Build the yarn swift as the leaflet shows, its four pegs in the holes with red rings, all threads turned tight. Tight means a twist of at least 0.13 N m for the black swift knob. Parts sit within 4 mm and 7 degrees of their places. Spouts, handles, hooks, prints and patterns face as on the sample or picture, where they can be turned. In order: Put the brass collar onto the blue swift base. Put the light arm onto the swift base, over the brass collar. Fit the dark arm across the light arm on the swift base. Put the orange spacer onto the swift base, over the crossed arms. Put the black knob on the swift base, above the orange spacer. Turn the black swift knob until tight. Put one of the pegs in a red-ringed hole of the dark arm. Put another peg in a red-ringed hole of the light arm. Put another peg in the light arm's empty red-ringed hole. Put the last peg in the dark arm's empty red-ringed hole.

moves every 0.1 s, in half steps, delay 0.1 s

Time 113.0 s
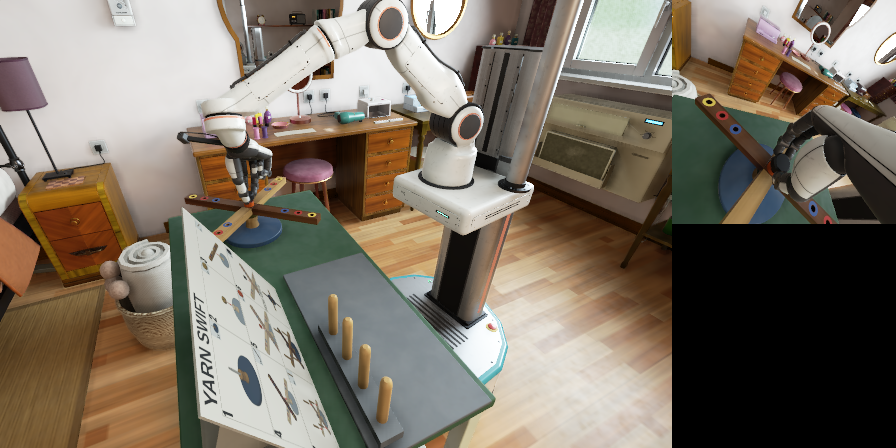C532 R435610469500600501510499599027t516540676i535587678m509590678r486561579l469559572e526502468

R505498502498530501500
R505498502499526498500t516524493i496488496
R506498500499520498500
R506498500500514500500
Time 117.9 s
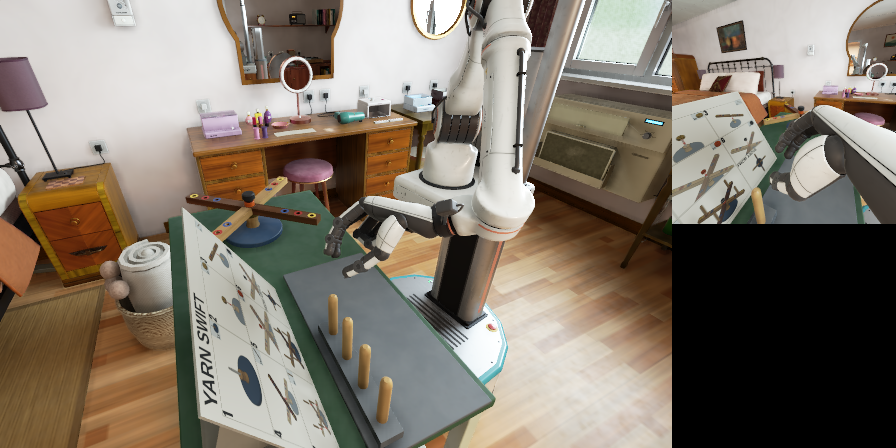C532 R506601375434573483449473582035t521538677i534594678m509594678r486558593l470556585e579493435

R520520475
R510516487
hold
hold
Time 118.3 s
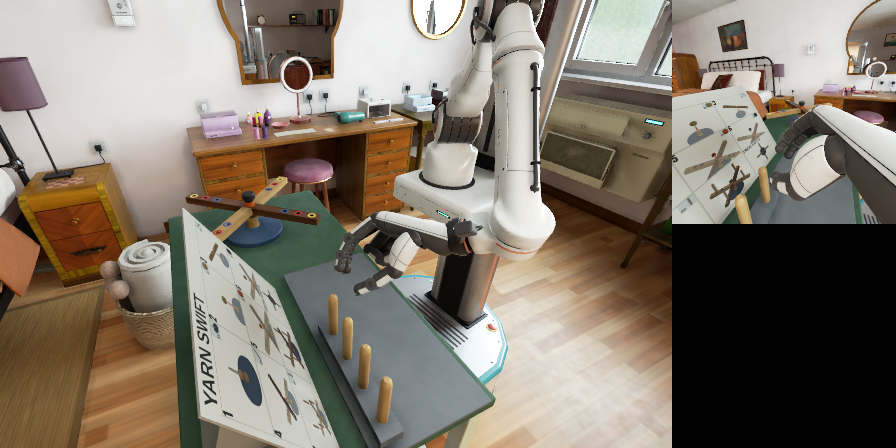C532 R509605371435574483449474582035t521538677i534594678m509594678r486558593l470556585e580496431

R500498504
hold
hold
hold
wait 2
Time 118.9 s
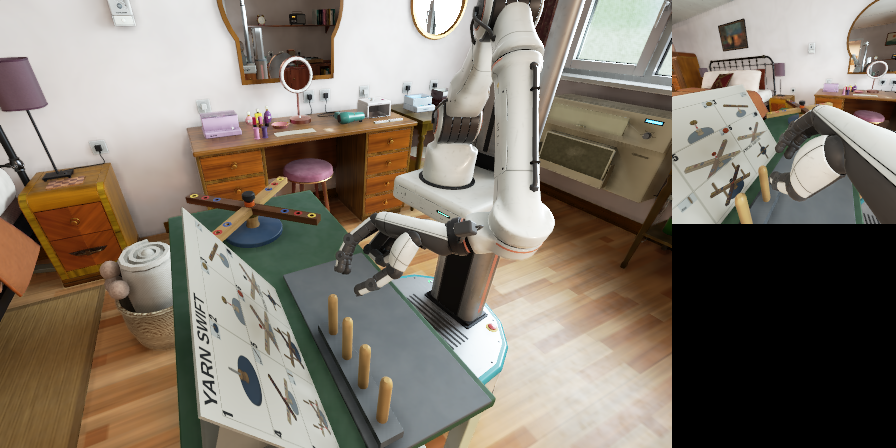C532 R509605371435574482448474582035t521538677i534594678m509594678r486558593l470556585e580496431

hold
R499498503
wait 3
R490508497
R481520490
R473528485
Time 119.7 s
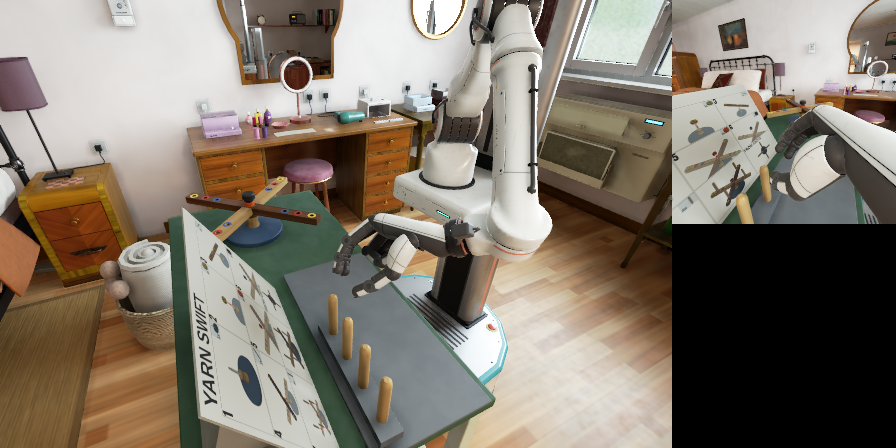C532 R508607371435574483448474582035t521538677i534594678m509594678r486558593l470556585e579497431

R472532483
R477530486
R481524490502500499500
R487520494
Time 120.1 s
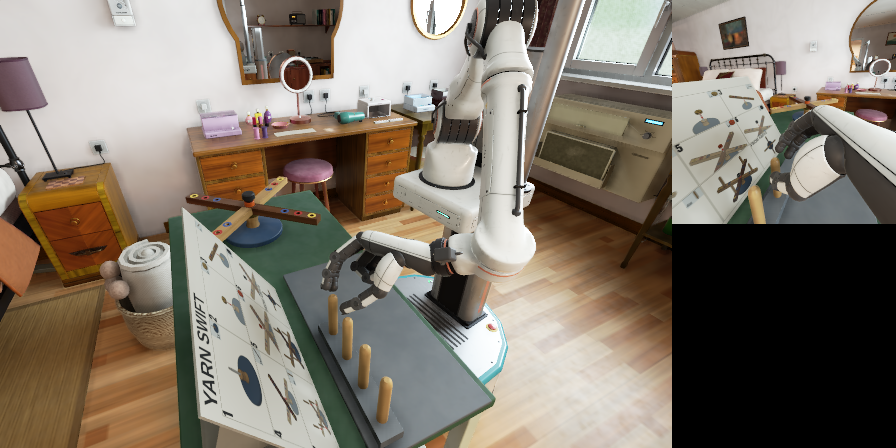C532 R502614367435574483449473582035t521538677i534594678m509594678r486558593l470556585e576504424

R492518497
R496510500
R498502501
hold
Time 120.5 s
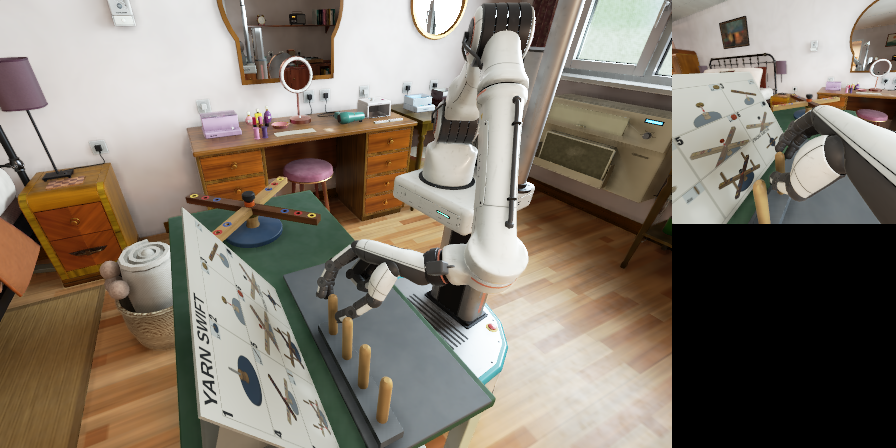C532 R500617366435574484449473581035t521538677i534594678m509594678r486558593l470556585e575506423

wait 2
Rt501506500i499496501m500494500
hold
Rt500506500i500495500m500494500
Rt500505500i500493500m500494500
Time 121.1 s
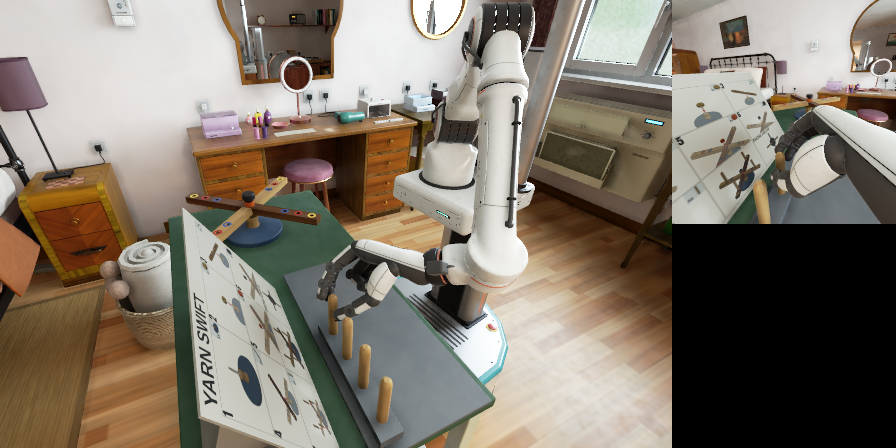C532 R500617366435574483448473581025t522544677i533591679m509589678r486558593l470556585e575506423

Rt500505500i500493500m500494500
Rt500505500i500494500m500494500
Rt500501499i500498499m500494499
Rt500503499i500497499m500499499
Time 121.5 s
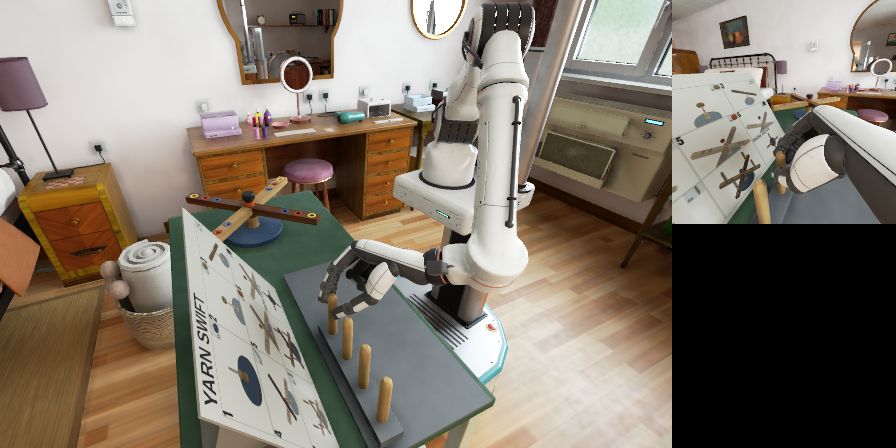C532 R500617366435574483448473581015t522547677i534584679m509582679r486558593l470556585e575506423

Rt500508498i499495499m500498499r500500499l500500499
Rt501514496i499494498m500497498r500500496l501500496
Rt501515496i499493498m499494498
Rr500500496l501501496
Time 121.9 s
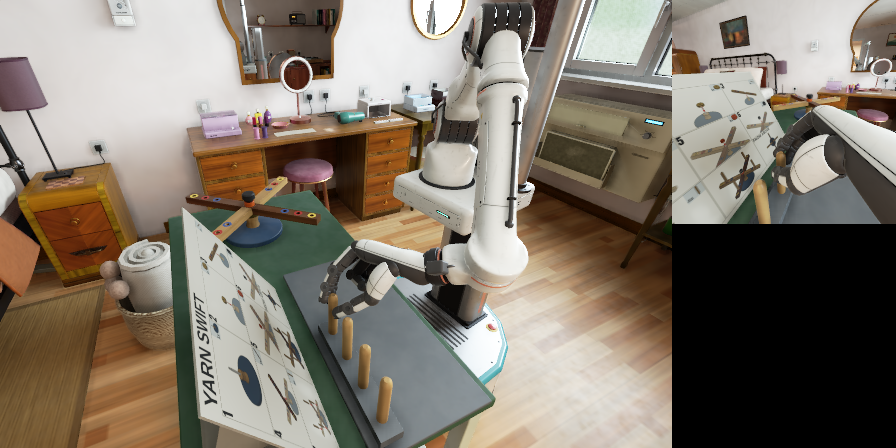C532 R500617366435574483448473581012t521549677i534583678m509582678r486557590l470556582e575506423

Rr500500496l501501496
Rm500495497r500501496
Rr499501496l500501497
Rr499501496l500501497
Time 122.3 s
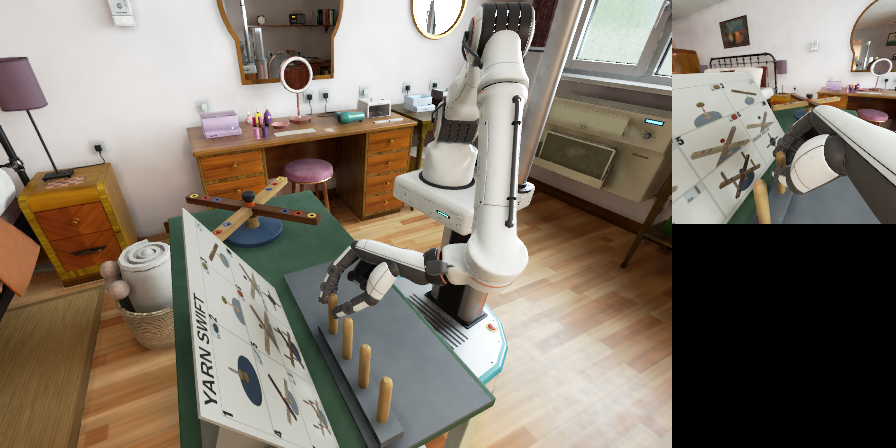C532 R500617366435575483448474581012t522549677i534582678m509581678r486558585l470557577e575506423

hold
R500488504r500501497l500501497
R500470504
R494456511
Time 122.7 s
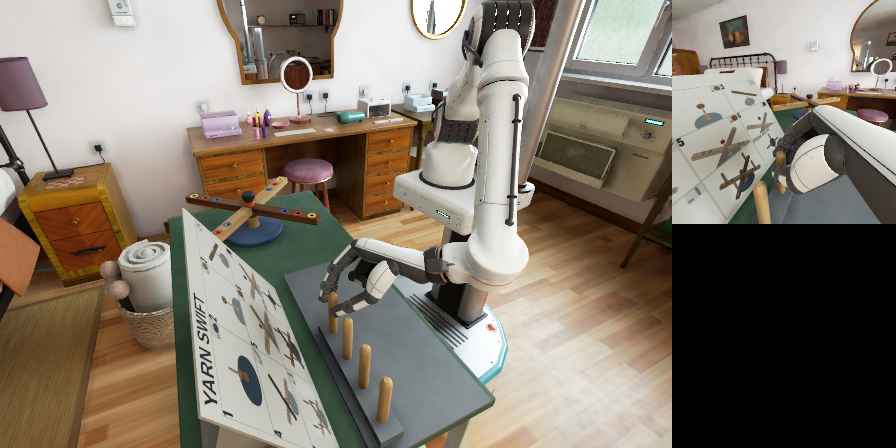C532 R500615366435574483448474581012t522549677i534582678m509581677r486559581l469559574e575505423

R482450525r499502499l500501499
R464454545
R444458565
R434464578498502501500
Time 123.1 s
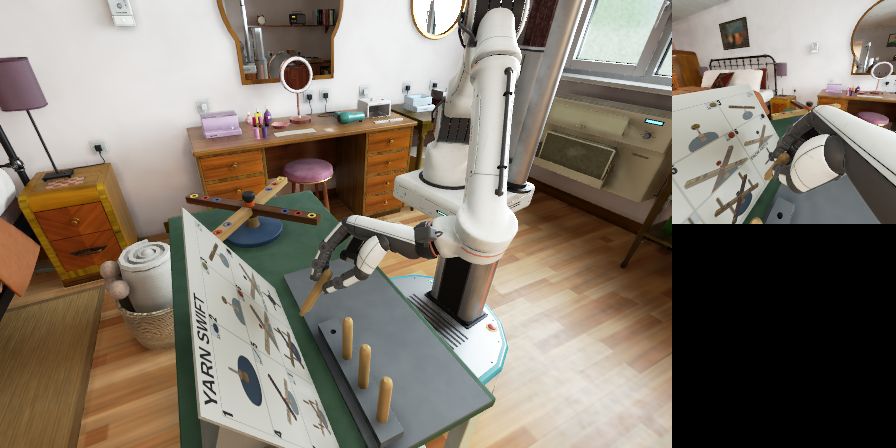C532 R495606372436575483448474581009t522551676i534581678m509582677r485560580l469560573e574498430

R431468581498508501500
R431470581500514500500
R432472579500516500500
R431472579500520500500
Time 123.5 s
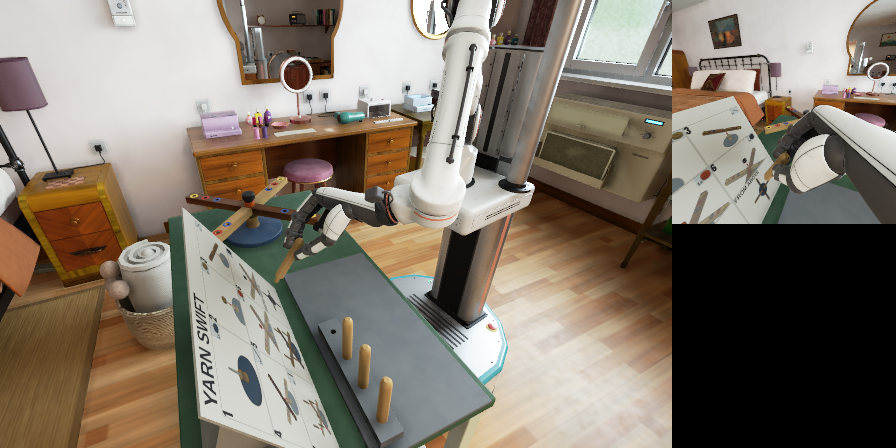C532 R479599390435575486453475585009t522551676i534581678m509582677r485560580l469560573e568491441

R431474579500524500500
R429476580499524498500
R429478580499524498500
R431478579500524500500
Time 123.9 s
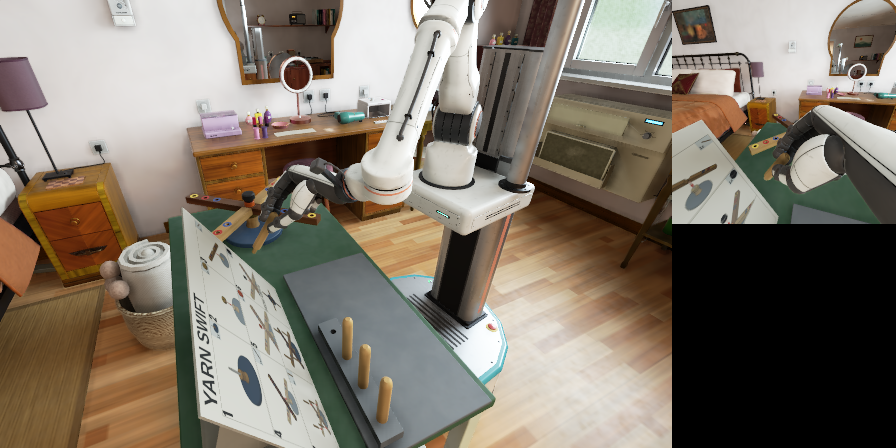C532 R464594407436576496466476591009t522551676i534581678m509582677r485560580l469560573e562488448

R429478580500524500500
R429478580500524500500
R429480582500524500500
R431482581498524501500
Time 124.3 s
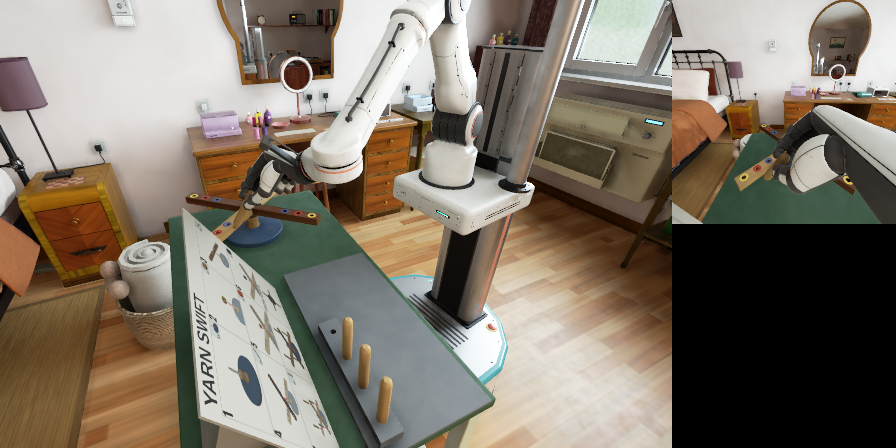C532 R448590425437577507482477596009t522551676i534581678m509582677r485560580l469560573e555489452

R429482580497524499500
R427482581497524499500
R429484580500524500500
R429484580500524500500
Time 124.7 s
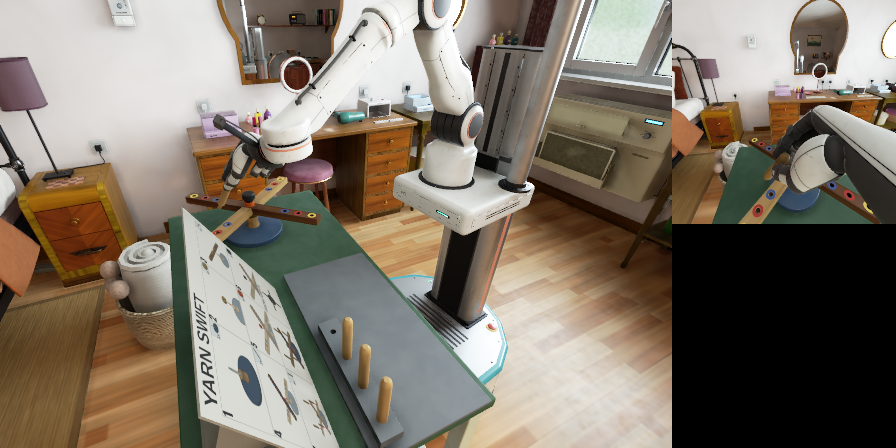C532 R432586443440579516500479598009t522551676i534581678m509582677r485560580l469560573e546491456

R429488580498522501500t499510497i498494498m500494498r500501499
R429490580498520501500
R429492582501516502500
R429496580501512502500
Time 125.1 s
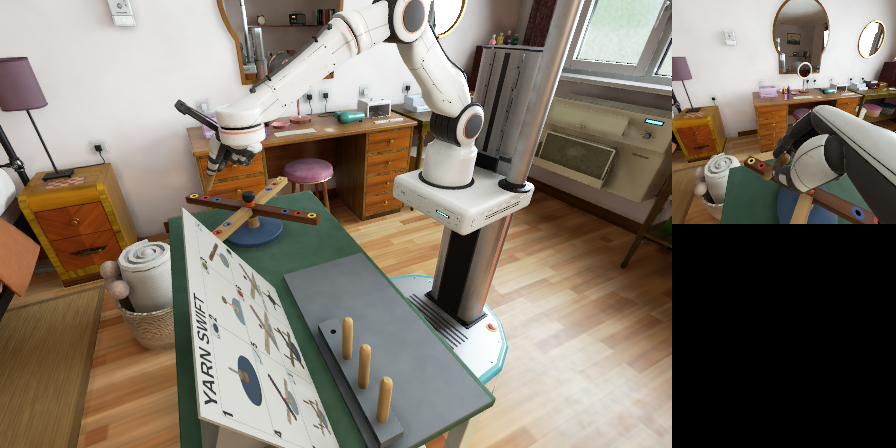C532 R415584463445579526516480597009t521551676i534581678m509582678r486561579l469560572e532500460

R432502579501508502500
R440510571
R449518561
R465524542
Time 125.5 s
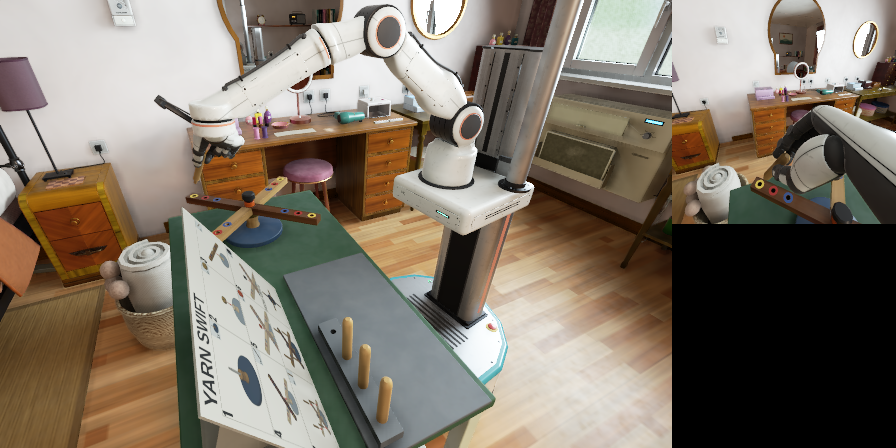C532 R402586478446580528520480596009t521551676i534581678m509582678r486561579l469560572e525505464

R482526520
R494520507
R500510500
hold
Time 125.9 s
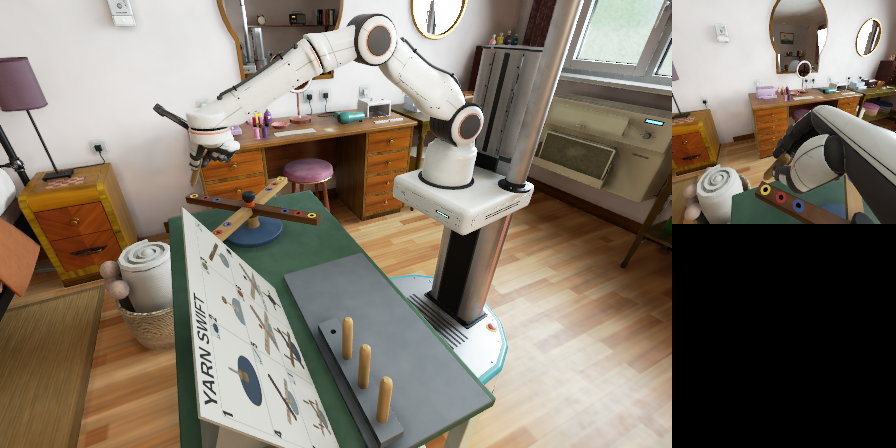C532 R398591482446579528520480596009t521551676i534581678m509582678r486561579l469560572e520509466

hold
hold
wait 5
R504498499
hold
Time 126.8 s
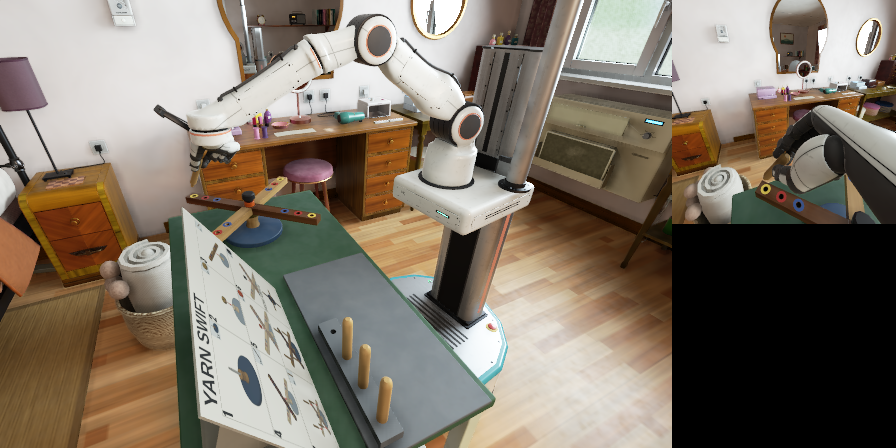C532 R398591482445579528520480596009t521551676i534581678m509582678r486561579l469560572e520509466

hold
R503498501
hold
R503496501
R503488501497498497500
R503480501494496491500
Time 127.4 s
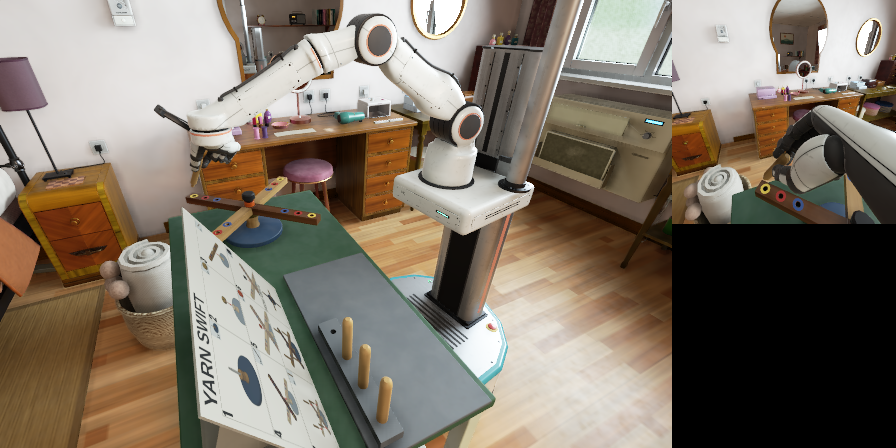C532 R399591482446579527520480596009t521551676i534581678m509582678r486561579l469560572e521509466

R503478501491494484500
R503486501487490477500
R501490504485488474500
R501492504487488473500
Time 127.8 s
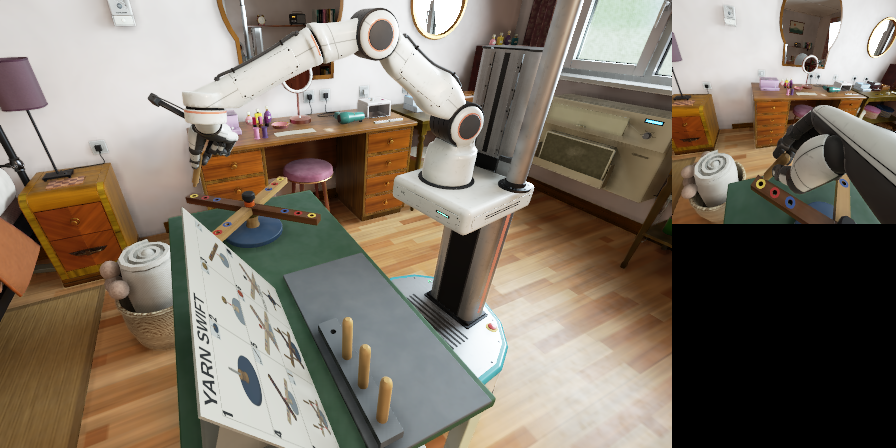C532 R399589481455588518512486598009t521551676i534581678m509582678r486561579l469560572e522506468

R502494499486488471500
R504496499486488471500
R502498499488486470500
R500500500490486470500
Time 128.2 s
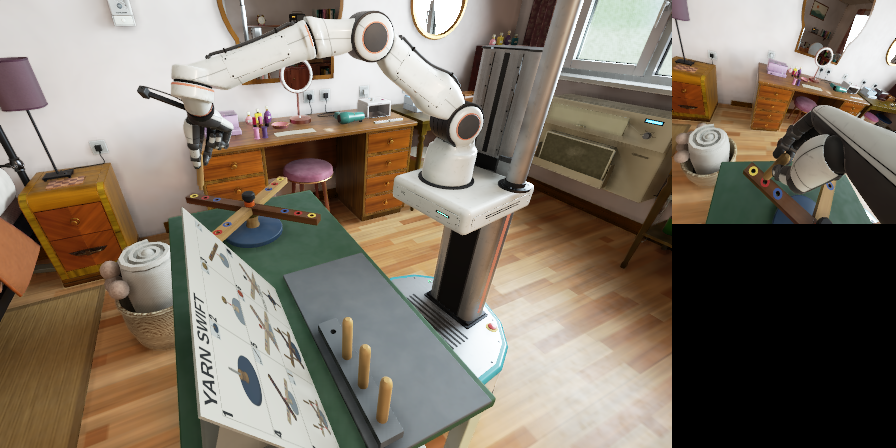C532 R400588480478597504499495600009t521551676i534581678m509582678r486561579l469560572e519509472

R498502501491488471500
R500502500491488471500
R500504500492490475500
R500504500494492481500
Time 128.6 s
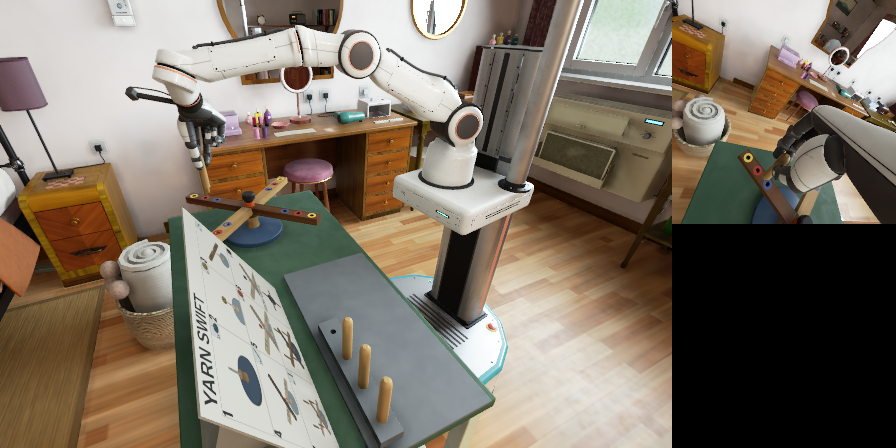C532 R401589480499600497490503599009t521551676i534581678m509582678r486561579l469560572e511520473

R502506499497494486500
R503508501499496492500
hold
R502500499
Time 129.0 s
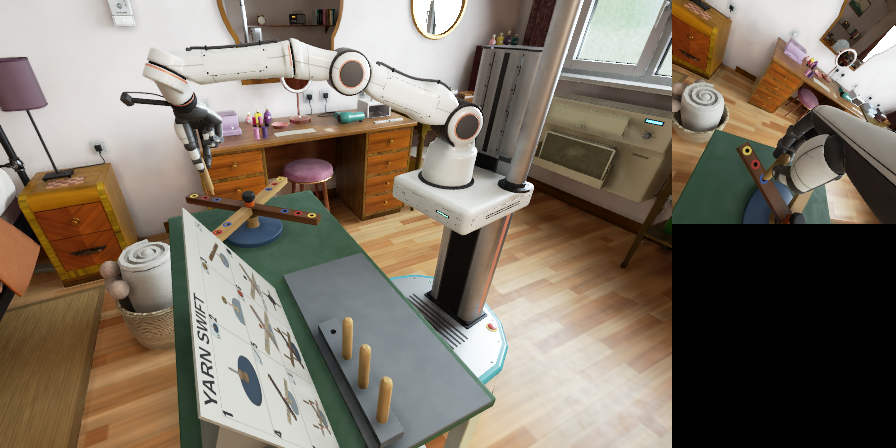C532 R401591479507600495488506599009t521551676i534581678m509582678r486561579l469560572e508526473

R502498499500500500500
hold
hold
hold
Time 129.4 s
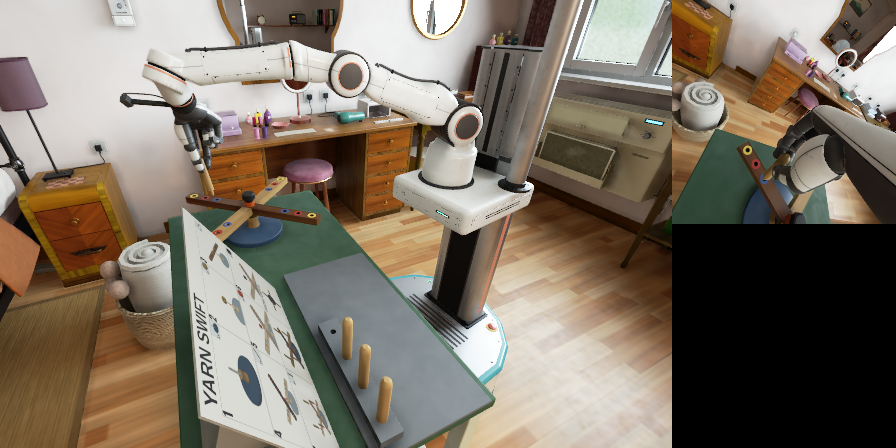C532 R401591479507600495488506599009t521551676i534581678m509582678r486561579l469560572e507528473

hold
R503488501501502504500
R503480501505506507500
R502480499509510512500
R499492498512516519500
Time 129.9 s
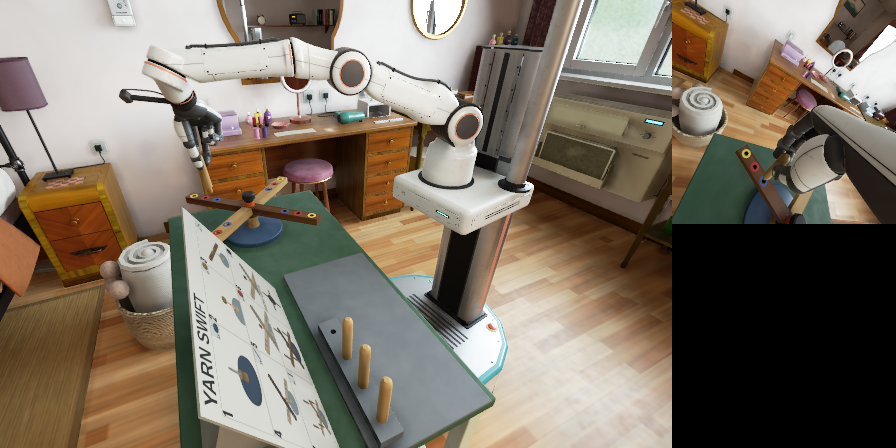C532 R401589480503600498491503600009t521551676i534581678m509582678r486561579l469560572e508526473

R497500499515518522500
R499504498516518519500
R499508498515516516500
R501508497512512514500
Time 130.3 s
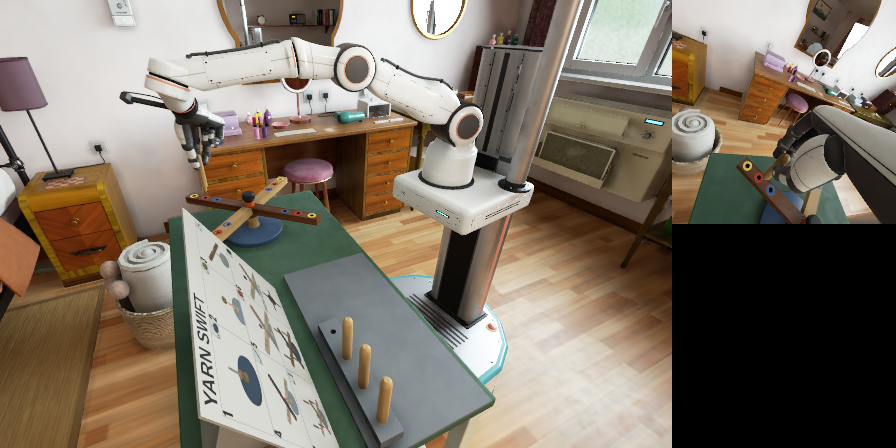C532 R399589480489599509504491600009t521551676i534581678m509582678r486561579l469560572e510524470

R502508499510508509500
R502508499507506506500
hold
R504502500
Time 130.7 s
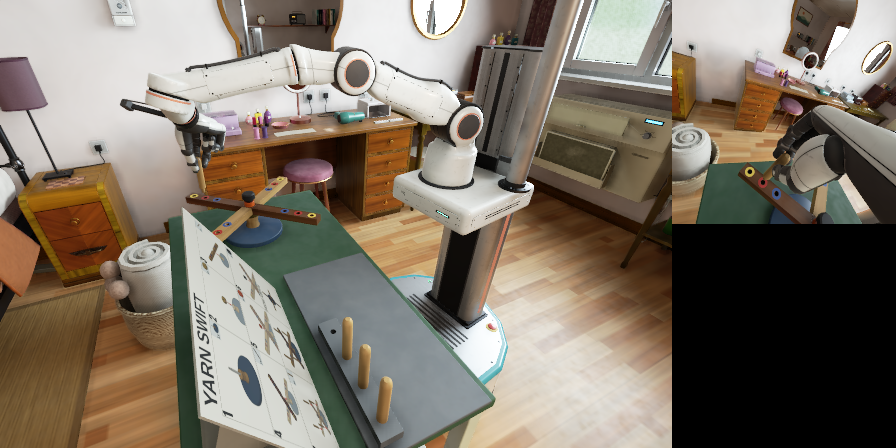C532 R398591480483597516511485598009t521551676i534581678m509582678r486561579l469560572e510525467

hold
R503498501
hold
hold
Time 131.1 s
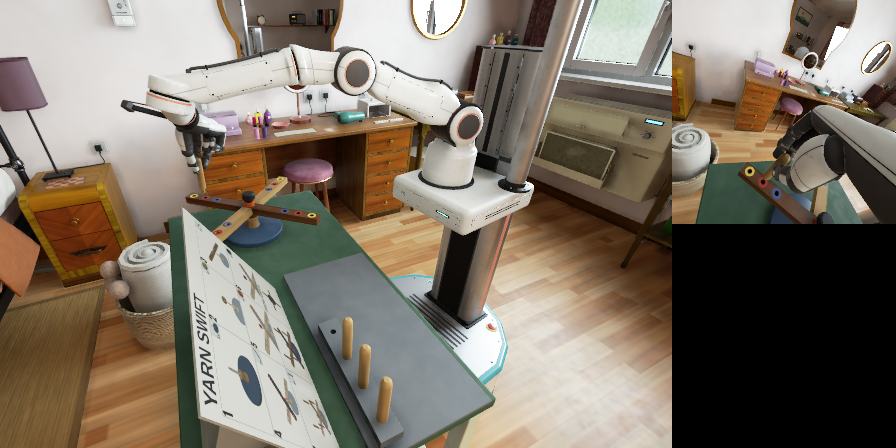C532 R399591480483597516511485598009t521551676i534581678m509582678r486561579l469560572e510526467

hold
R501502502497500499500
R500504504496500495500
R499506507493500494500
R499508507494500496500
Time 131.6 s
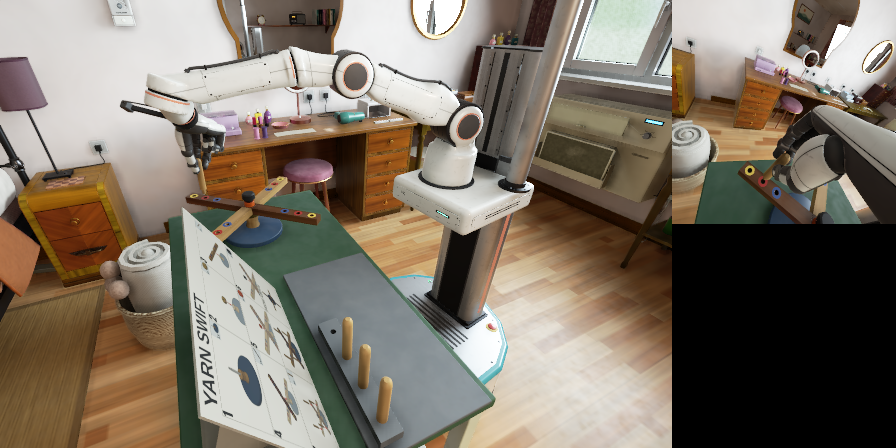C532 R398592480485598514510487599009t521551676i534581678m509582678r486561579l469560572e509527468

R499506507494500496500
R499506507496500495500
R500510504497500497500
R501512502
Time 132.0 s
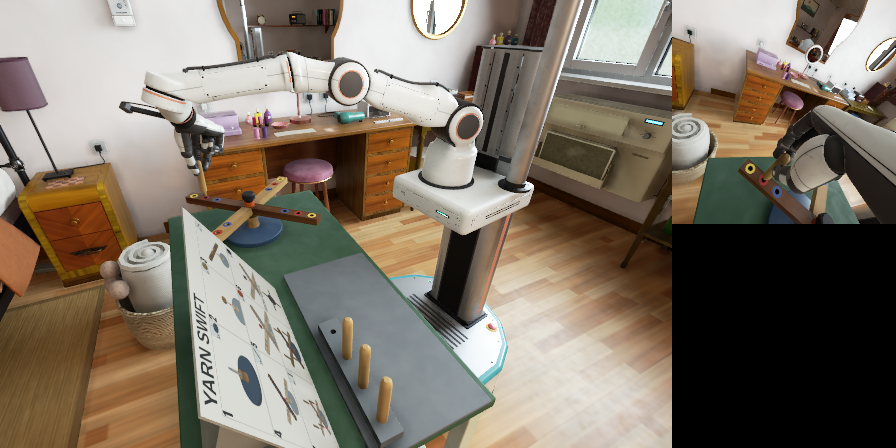C532 R398594482489599510510491599009t521551676i534581678m509582678r486561579l469560572e507532469

R503510501
R503508501500500500500
R498506501499500496500
R496508501498500494500
